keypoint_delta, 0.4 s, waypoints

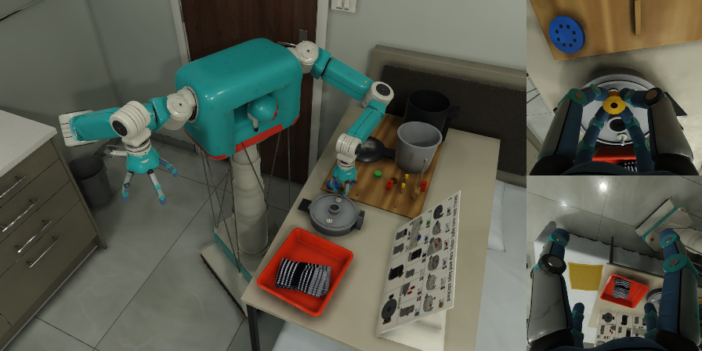R -326 790 788, 0 100 0, 81 0 59, 126, tips 0 -73 123, 72 0 123, 0 72 123, -72 0 123. L 256 1149 1099, -1 100 0, 98 1 18, 21, tips 0 18 123, 18 0 123, 0 -17 123, -17 0 123. Base. Camera 1239, -2 70 72, 100 3 0

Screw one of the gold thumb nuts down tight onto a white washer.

R500500500i500500500r500500500 L491504489484499501515499497t500484492i478500487m500524486r523500487 B500500500
